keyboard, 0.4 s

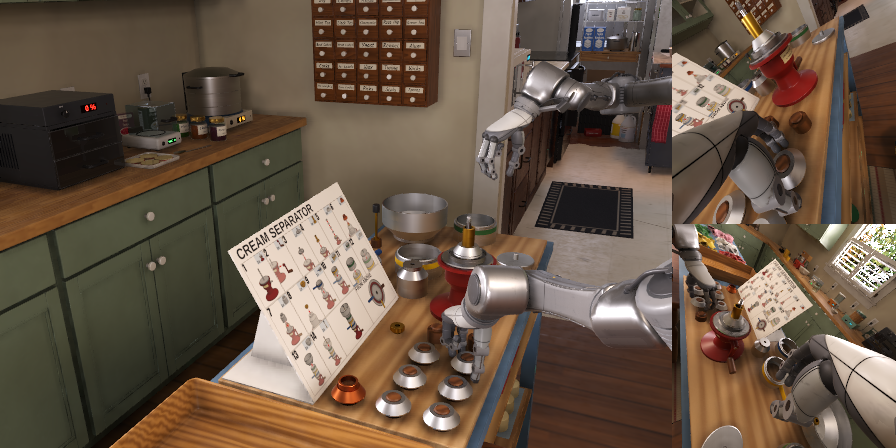R 386 412 1413, 0 100 0, -97 0 -26, 30, tips 15 28 134, 26 74 135, 7 74 136, -11 43 71. L 226 644 967, -1 100 1, 25 1 -97, 68, tips 12 -9 134, 26 -93 136, 7 -93 135, -11 -43 71. Base. Camera 679, -1 35 93, 100 2 0

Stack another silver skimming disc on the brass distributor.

L> d1 f1 w1 x16 thumb 2 -11 0 index 0 11 0 middle 0 6 0
